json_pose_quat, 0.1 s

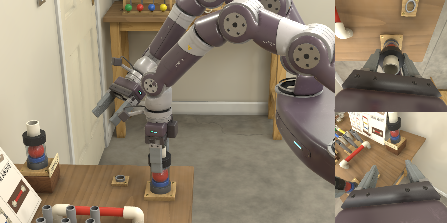R 597 -260 154, 68 46 -57, 55 -83 -1, 76. L 466 -76 94, -1 0 -100, -36 -93 0, 59. Camera 596 1202 789, -11 -91 -40, -99 13 -2
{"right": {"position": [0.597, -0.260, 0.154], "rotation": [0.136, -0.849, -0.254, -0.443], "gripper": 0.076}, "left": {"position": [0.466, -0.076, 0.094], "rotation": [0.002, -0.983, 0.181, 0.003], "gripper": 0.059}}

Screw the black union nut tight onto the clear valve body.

{"right": {"position": [0.597, -0.260, 0.155]}, "left": {"rotation": [0.002, -0.984, 0.180, 0.004], "gripper": 0.070}}
